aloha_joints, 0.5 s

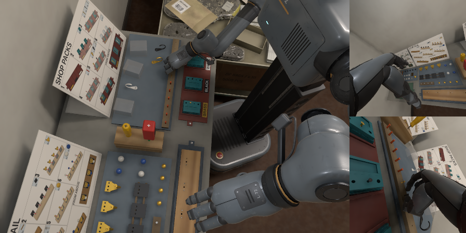R joints -35 25 -27 107 -42 -30 39, 363 -251 19, 22 -30 -93, 95 26 14, 5, tips 17 31 108, 25 61 109, 6 44 75, -13 41 67. L joints 21 87 13 124 84 -91 39, 500 348 557, 0 0 -100, -100 0 0, 96, tips 17 13 122, 29 -106 123, 6 -107 125, -18 -107 121. Torso joints 813. Base. Camera 628 347 1097, -17 -32 -93, -94 34 6
[0.371, 1.520, 0.235, 2.163, 1.460, -1.580, 0.677, 1.00, 0.017, 0.013, 0.122, 0.029, -0.106, 0.123, 0.006, -0.107, 0.125, -0.018, -0.107, 0.121, -0.603, 0.441, -0.471, 1.868, -0.738, -0.516, 0.679, 0.05, 0.017, 0.031, 0.108, 0.025, 0.061, 0.109, 0.006, 0.044, 0.075, -0.013, 0.041, 0.067, 0.813, 0.000, 0.000, 0.000]

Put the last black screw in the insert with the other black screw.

[0.371, 1.521, 0.235, 2.163, 1.460, -1.580, 0.677, 1.00, 0.017, 0.013, 0.122, 0.029, -0.106, 0.123, 0.006, -0.107, 0.125, -0.018, -0.107, 0.121, -0.601, 0.430, -0.468, 1.849, -0.751, -0.503, 0.686, 0.00, 0.017, 0.035, 0.107, 0.025, 0.056, 0.109, 0.006, 0.044, 0.075, -0.013, 0.040, 0.066, 0.813, 0.000, 0.000, 0.000]
